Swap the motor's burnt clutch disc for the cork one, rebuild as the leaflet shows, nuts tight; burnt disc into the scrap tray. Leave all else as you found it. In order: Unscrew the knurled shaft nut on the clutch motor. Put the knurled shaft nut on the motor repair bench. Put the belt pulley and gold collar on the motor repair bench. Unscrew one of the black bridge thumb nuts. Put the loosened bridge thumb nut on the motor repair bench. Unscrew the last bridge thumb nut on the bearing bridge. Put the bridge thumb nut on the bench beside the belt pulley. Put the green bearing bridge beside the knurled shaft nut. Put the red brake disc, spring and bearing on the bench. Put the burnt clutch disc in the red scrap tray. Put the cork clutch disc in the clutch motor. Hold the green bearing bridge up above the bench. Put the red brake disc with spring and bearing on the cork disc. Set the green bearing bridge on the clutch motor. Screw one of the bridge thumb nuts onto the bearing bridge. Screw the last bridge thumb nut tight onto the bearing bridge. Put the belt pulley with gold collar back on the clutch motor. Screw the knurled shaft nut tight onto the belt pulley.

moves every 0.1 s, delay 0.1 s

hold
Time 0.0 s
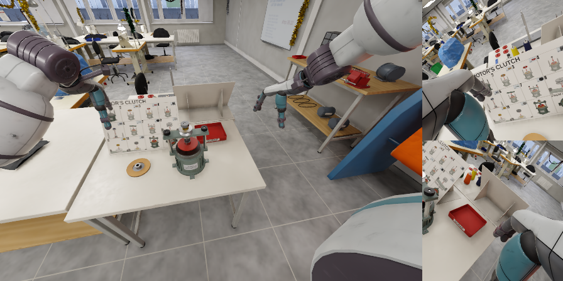C542 R563584380501600500453501588119t521486652i530630654m506630655e608444291 L402577369500600500547500412119t522514652i530370654m506370654e368575254

hold
Li501500500m501500500
Li503500500m502500500
Li503500500m503500500
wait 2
Li501500500
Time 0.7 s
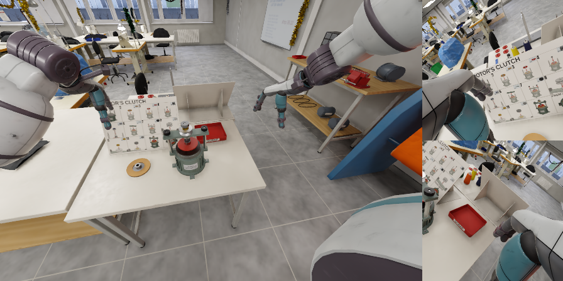C542 R563584380501600500453501588119t521486652i530630654m506630655e608444291 L401577369500600500547500412119t522514652i534371654m509370654e368575254

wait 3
Ri501500500m501500500
Ri503500500m502500500
Rm503500500
Ri503501500
hold
hold
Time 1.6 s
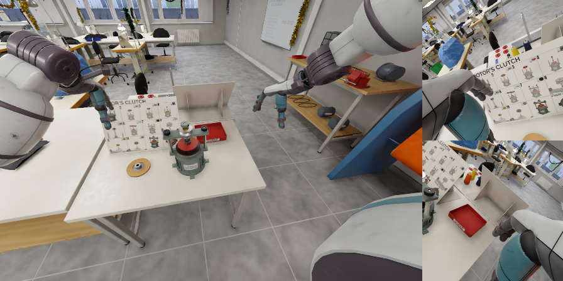C542 R563584380501600500453501588119t521486652i534630654m509630655e608444291 L401577369500600500547500412119t522514652i534371654m509370654e368575254

hold
R498500500500501500500i500499500
R488498499500504500500t500503501i500496501m500496500
R476495498500508500500t500507501i500493501m500493500
R464492498500512500500t500510501i500491501m500490500e509507504
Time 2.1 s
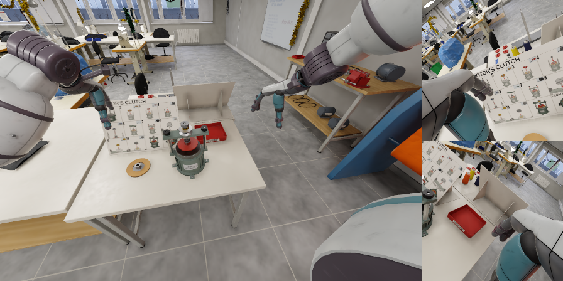C542 R558583380501600500458501591116t521489653i534626655m509627654e608444291 L401577369500600500547500412119t522514652i534371654m509370654e367575254

R454491497500515500500t500511500i500490500m500489500e524520511
R449491496500517500500t500510500i500490500m500489500e530531521
R448492496500518500500t500510500i500490500m500489500e521534530
R448492497500518500500t500510500i500490500m500489500e506531538
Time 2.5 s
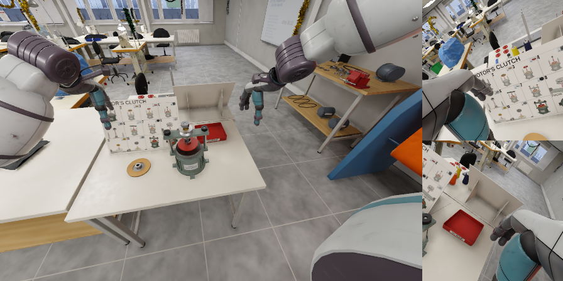C542 R537579378501600499482501598089t522503653i534612655m509613654e616454300 L401577370500600500547500412119t522514652i534371654m509370654e367575255

R447491497500517500500t500511500i500489500m500489500e490525542
R446491497500517500500t500511500i500489500m500489500e477520543
R446493496500518500500t500505500i500499500m500498500e466517543
R447493496500518500500t501521498i499491499m500490498e459516542
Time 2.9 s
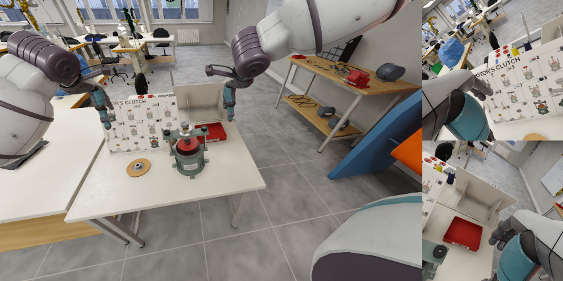C542 R515575377501600499509501600065t522515653i534601655m509601655e608463318 L401577369500600499547500412119t522514652i534371654m509370654e368575254

R447493496500517500500t499500500i500498500m500498500e455515540
R446495496500517501500t499500500i500496500m500497500e451518539
R446497496500517501500t500494501e448523538
R447499496500517500500t500499500e447526536
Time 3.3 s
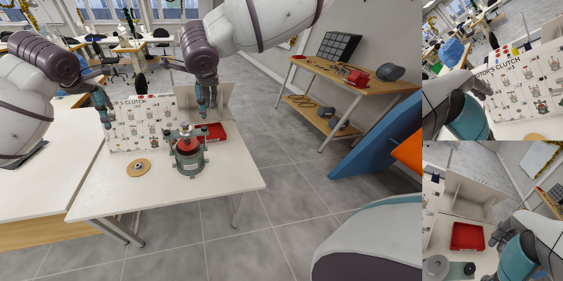C542 R492573375500600500535500594058t521519653i534597655m509597654e587471334 L401577370500600500547500412119t522514652i534371654m509370654e368575254

R450502497500516500500e448530533
R460507498500514500500e457530527
R473513498500510500500e468527520
R486518499500505500500e484528517
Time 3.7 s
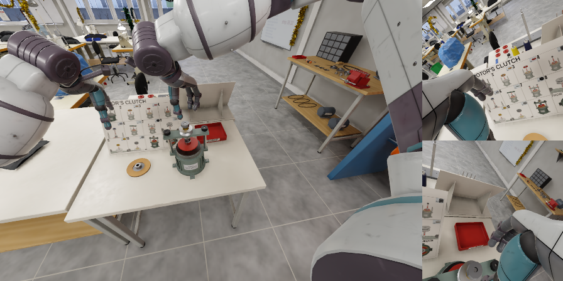C542 R476575374500600500553500585058t521519653i534597655m509597654e569482346 L402577369500600500547500412119t522514652i534371654m509370654e368575254

R496519500500502500500e497528515
R501513501e502518509
hold
R500501500
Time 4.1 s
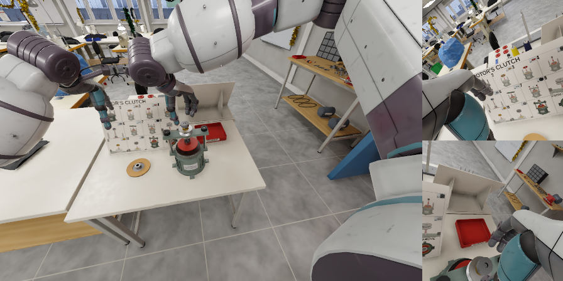C542 R474581374500600500555500584058t521519653i534597655m509597654e568490350 L401577369500600500547500412119t522514652i534371654m509370654e367575254

hold
R500501500t500502500i500498500m500499500
R500506500t500505500i500495500m500495500
R500512500t500509500i500491500m500492500
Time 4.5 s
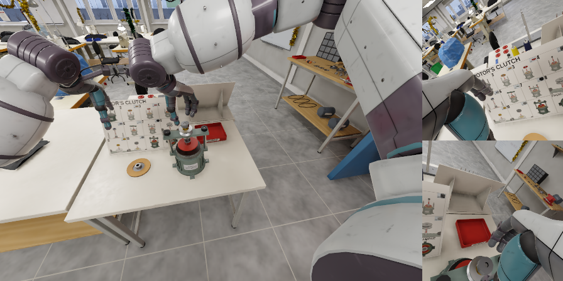C542 R474581374500600500555500584054t521520653i534595655m509596654e568491350 L401577370500600500547500412119t522514652i534371654m509370654e368575254

R500516500t500511500i500490500m500490500
R500516500t500511500i500489500m500489500e502517507
R500513500t500510500i500489500m500489500e504521508
R500509501t500508500i500494500m500496500e503516506
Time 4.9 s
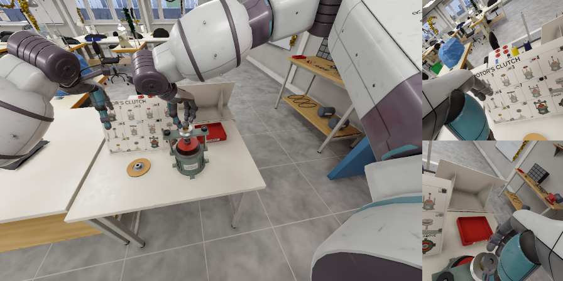C542 R474587374500600500555500584029t521532653i534582655m509582654e568496352 L401577369500600500547500412119t522514652i534371654m509370654e368575254

R500504500t500498500i500499500e502508503
Rt501512497i499494498m500496498
Rt503525492i498488496m500489496
Rt504534488i497482494m499484494
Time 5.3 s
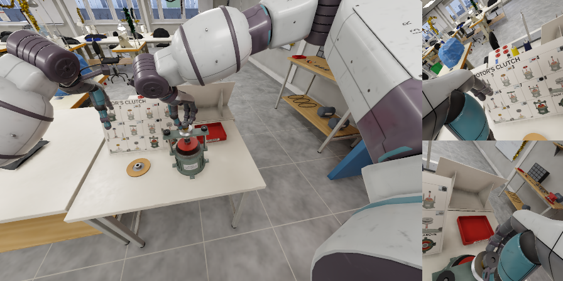C542 R474588374500600500555500584026t521534653i534580655m509580654e568498353 L402577369500600500547500412119t522514652i534371654m509370654e368575254

hold
Rt504534488i498482494m499484494
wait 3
R500501501499497500500
R500501501500482500500
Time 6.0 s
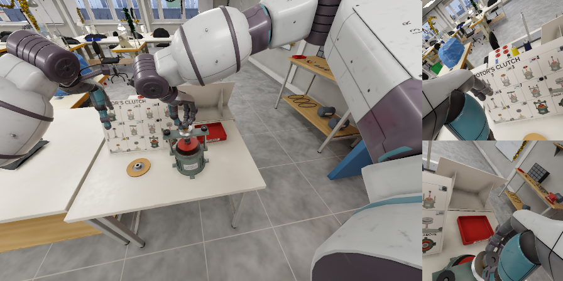C542 R474588374500600500554500584025t521534653i534580655m509580654e568498353 L402576369500600500547500412119t522514652i534371654m509370654e368575254

R500500501500466501500t504533488m499486494
R500500501500458501500e546506494
R499500501500456501500t500532488m500489495
R499499501501455501500t496530489m501490496
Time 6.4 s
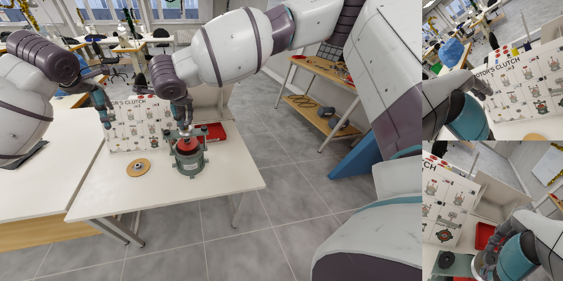C542 R474589374501600500502500600021t529536653i535580655m507576652e584500351 L401576369500600500547500412119t522514652i534371654m509370654e367575255

R498499501501458502500
R498499501500473502500t493530489
hold
R498499501500498501500t495528490i496483495m501490496
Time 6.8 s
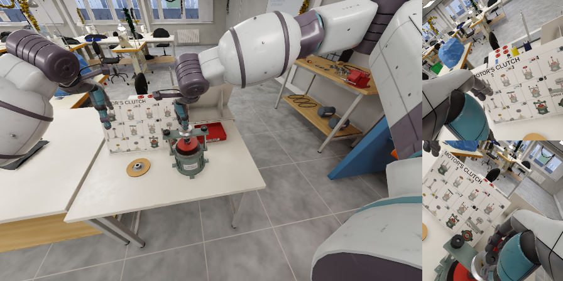C542 R474589374500600500463500593022t524536653i535579654m507578653e596502348 L401576369500600500547500412119t522514652i534371654m509370654e367575254

Ri496484495
Rt498521494i497488497m501492497
R499498502t501508498i499496499m500497499e502503501
R499497502t502500500i500501500m500499500
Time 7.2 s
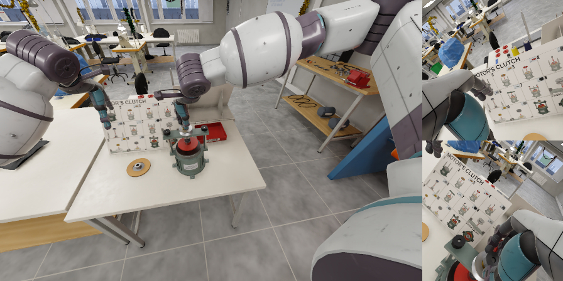C542 R474589374500600500462500593024t522534653i535579655m508579654e597503348 L401577369500600500547500412119t522514652i534371654m509370654e368575254

R499497502m500501500
Rt501501500i500502500
Rt501502500m500501500
R501499503t501500499i500503500m500503500
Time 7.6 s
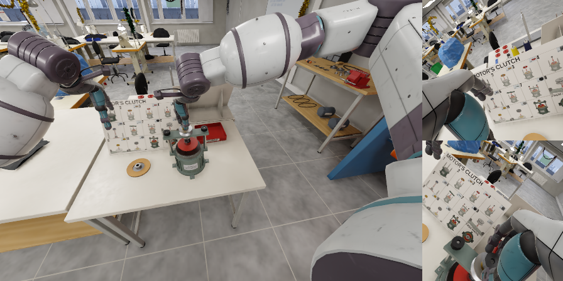C542 R474588374500600500462500593029t523531654i535580655m507580654e597504348 L401577370500600500547500412119t522514652i534371654m509370654e368575254

R505499517t500496499i500507500m500507500
R508500530t499495499i499508500m501508500
R503500534t497499499m501507501
R494500529t498507499i499503500
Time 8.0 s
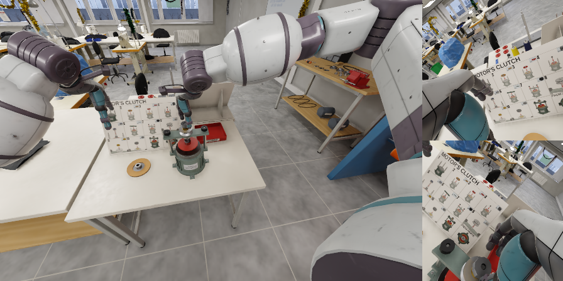C542 R476588382500600500462500593050t521517653i535588655m508587654e598504348 L401577370500600500547500412119t522514652i534371654m509370654e367575255

R482500517t501510499
R476500503500500500500t503509500e479499507
R477500487t504506500e480499506
R483500476t505502501
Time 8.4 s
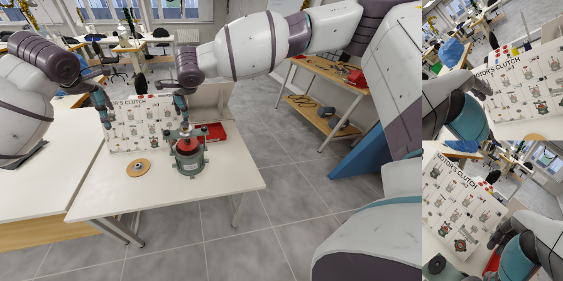C542 R468587386500600499462501592037t518532652i534590655m508590655e591503350 L402577369500600499547500412119t522514652i534371654m509370654e368575254

R494500472t505497502
R506500474t503491502
R517501485t500488502
R523501498t496488501
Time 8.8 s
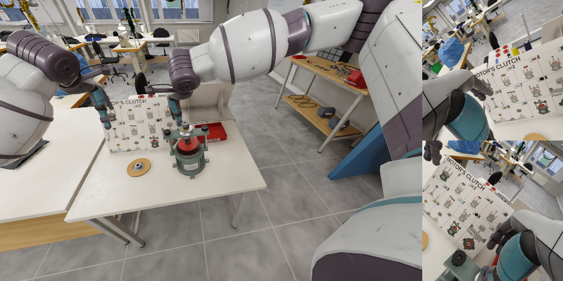C542 R469587377500600500462500593038t528531653i534590655m508590655e592502349 L402577369500600500547500412119t522514652i534371654m509370654e368575255

R523502512t493490501
R520502522t490496500e518509496
R509501527t489504499
R496501526t493511499
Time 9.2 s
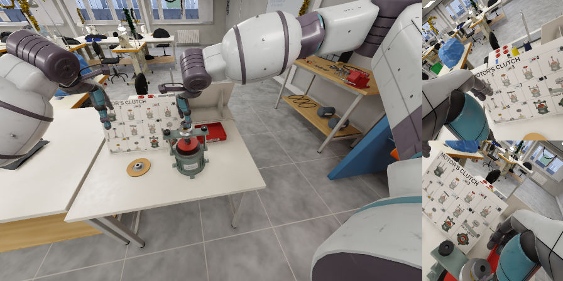C542 R476587382500600500462500593055t522514654i534590655m508590655e598504348 L401576369500600500547500412119t522514652i534371654m509370654e367575255

R483500516t498512499
R476500503t502508500
R477499487t504504500
R484500476t506501501
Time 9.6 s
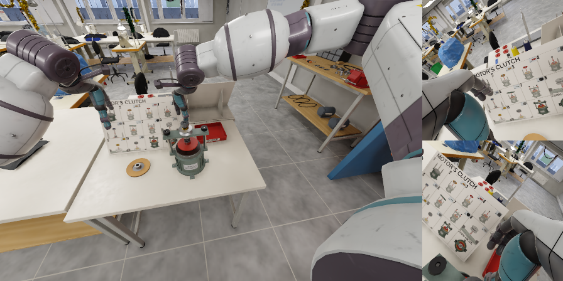C542 R468587386500600500462500593038t516531652i534590655m508590655e591502350 L402577369500600500547500412119t522514652i534371654m509370654e368575254

R496500472t506495501e497500501
R507501474t505490502
R517501484t501486502
R523501498t496487501
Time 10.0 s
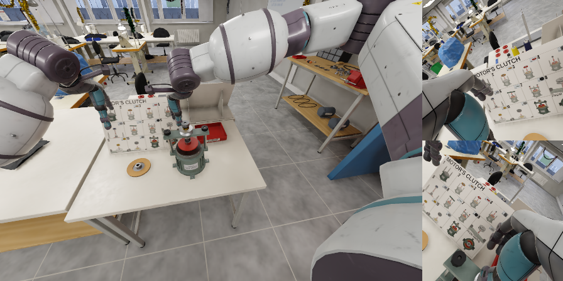C542 R469587377500600500462500593040t528529653i534590655m508590655e592502349 L402577369500600500547500412119t522514652i534371654m509370654e368575254

R524501512t494491501
R520501521t491497500
R508501527t491505499
R495500525t494511499
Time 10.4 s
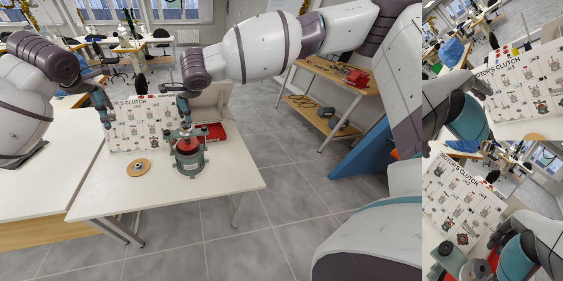C542 R476587382500600500462500593055t522514654i534590655m508590655e598504348 L401576370500600500547500412119t522514652i534371654m509370654e367575255

R483500515t498512499
R477499503t502511499e479499507
R478499488t503507499
R483500476t506503500
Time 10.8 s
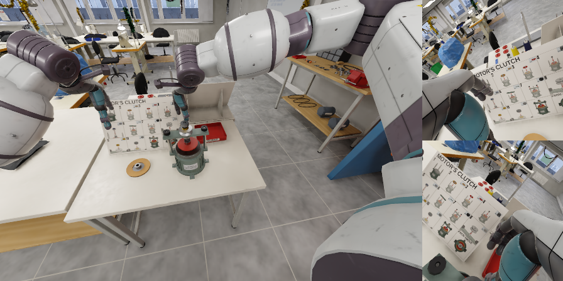C542 R468587386500600499462501593038t516532652i534590655m508590655e591503350 L401577369500600499547500412119t522514652i534371654m509370654e368575254

R494500472t506498501
R506501474t505491502
R517501484t502486503
R524501497t497485502
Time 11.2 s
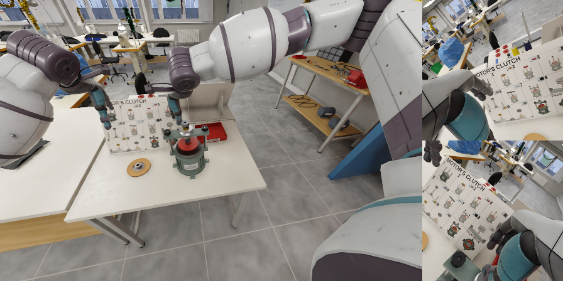C542 R468586377500600500462500593034t527536652i534590655m508590655e590501350 L402577369500600500547500412119t522514652i534371654m509370654e368575254

R525501512t494488502e522509495
R521502522t489493500
R509502528t489503500
R496503526t492511499
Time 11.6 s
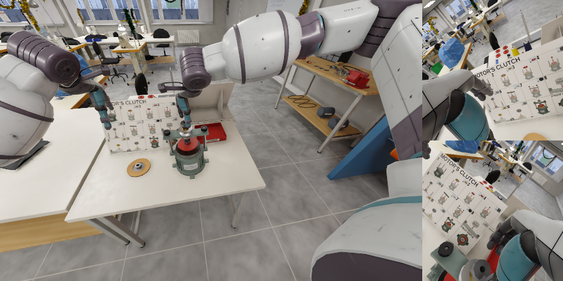C542 R475587384500600500462500593055t519514654i534590655m508590655e598504348 L401577370500600500547500412119t522514652i534371654m509370654e367575255

R483501515t498512499
R477500502t501510499
R478499487t504505500
R484499476t507502501
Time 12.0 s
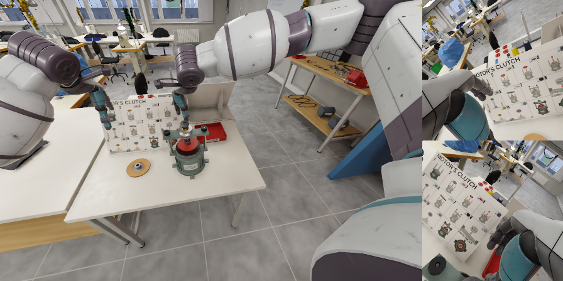C542 R469587387500600499462501593041t514528652i534590655m508590655e593503349 L401577369500600499547500412119t522514652i534371654m509370654e368575254

R495500472t508496501e495500501
R506501473t506490502
R519501478t502486502
R526500485t497487502
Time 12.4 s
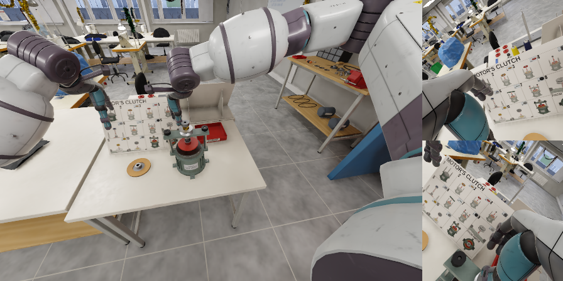C542 R469586376500600500462500593039t527530653i534590655m508590655e593502349 L402577369500600500547500412119t522514652i534371654m509370654e368575254

R520501493t496490501
R509501498t496497500
Rt498503500
R498500500t498504499
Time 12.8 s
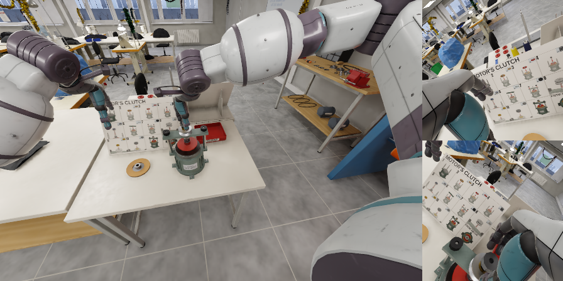C542 R474587374499600500462500593047t522522654i534590655m508590655e597502348 L401577369500600500547500412119t522514652i534371654m509370654e367575254

hold
Rt500502500
Rt500501500
R501500500
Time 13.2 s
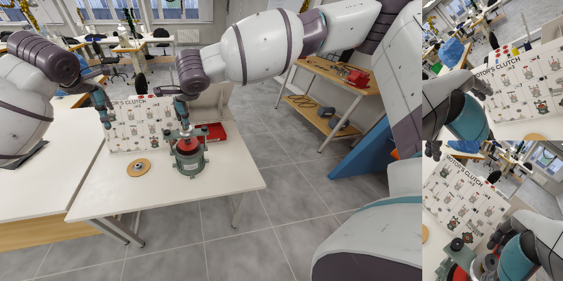C542 R474586374500600500462500593043t521526653i534590655m508590655e597502348 L401577370500600500547500412119t522514652i534371654m509370654e367575254

hold
hold
hold
hold
R505500515
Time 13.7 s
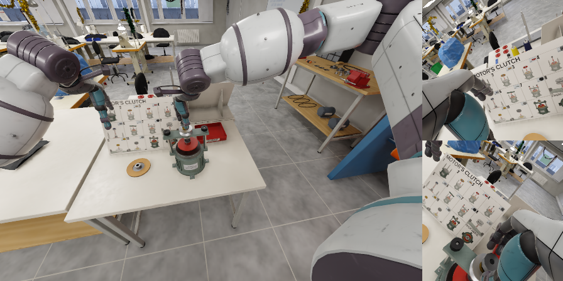C542 R474586374500600500462500593043t521526653i534590655m508590655e597502347 L401577369500600500547500412119t522514652i534371654m509370654e368575254

R509501530
R504501533
R494500527
R482500515t503508500e483502507
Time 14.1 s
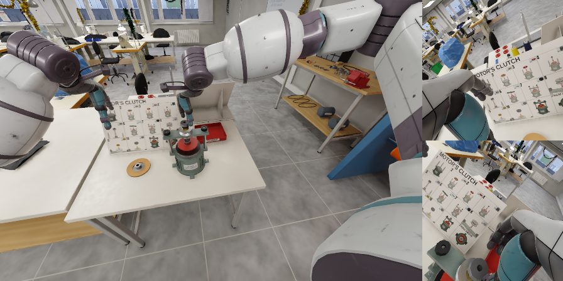C542 R476587384500600500462500593048t519521654i534590655m508590655e597503348 L401576370500600500547500412119t522514652i534371654m509370654e367575255

R476500503t504508500
R477500488t505506500
R482500476t507501500
R494500471t506495501
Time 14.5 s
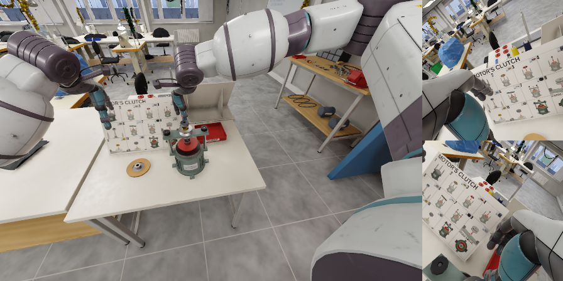C542 R468587384500600500462500592033t519537652i534590655m508590655e590502350 L401577369500600499547500412119t522514652i534371654m509370654e368575254

R506501473t504489502
R517501485t500487502
R523501499t497487501
R523501513t495491500e523507494
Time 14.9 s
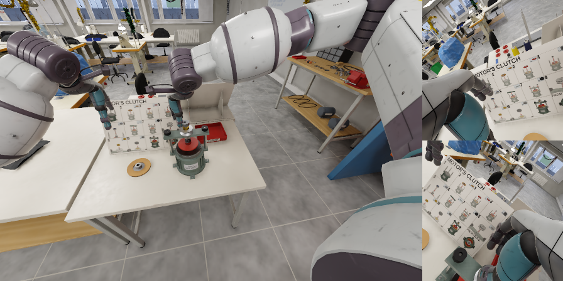C542 R471586376500600500462500593043t528526654i534590655m508590655e595502348 L401577370500600500547500412119t522514652i534371654m509370654e368575255

R517501522t494498499e519508496
R506501526t494504499e506507500
R494500524t497507500
R483500514t500507500
